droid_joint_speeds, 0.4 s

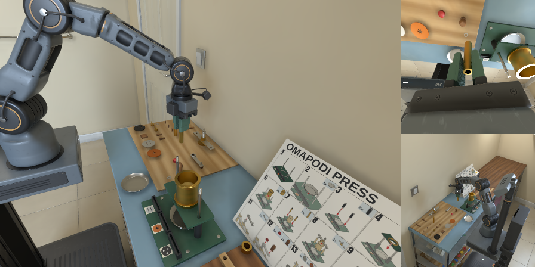R joints 22 27 92 0 61 -40, 511 -180 224, 0 0 -100, 30 -95 0, 15. Torso joints 539. Base. Camera 251 -761 557, 44 75 -49, 88 -48 5

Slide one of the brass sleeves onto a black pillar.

[0.51, 0.15, -0.39, 0.00, 0.25, 0.02, 0.92, 0.000, 0.000, 0.000, 0.000]
